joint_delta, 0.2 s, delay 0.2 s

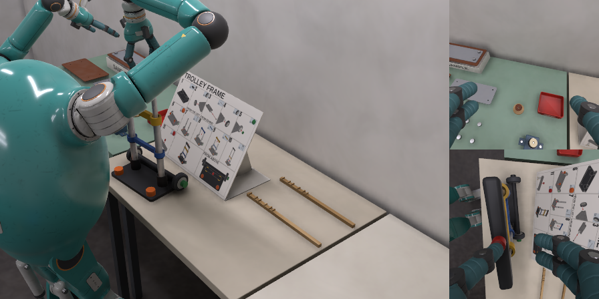R joints 116 52 -67 112 112 -98 99, 357 -60 1160, 13 -1 -99, 97 -20 13, 36, tips 0 -33 149, 12 20 146, -12 20 146. L joints 49 55 -1 120 51 -97 122, 539 298 1144, 77 -9 -63, -11 -99 0, 105, tips 0 62 146, 12 -60 146, -12 -60 146. Torso joints 483. Base. Camera -799 -1170 1823, 70 50 -52, 58 -82 -1

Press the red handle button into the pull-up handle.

R497499497508494504504498t500506498i500500500m500500500 L499499499499499501500501t500501500i500501500m500501500 B500500500
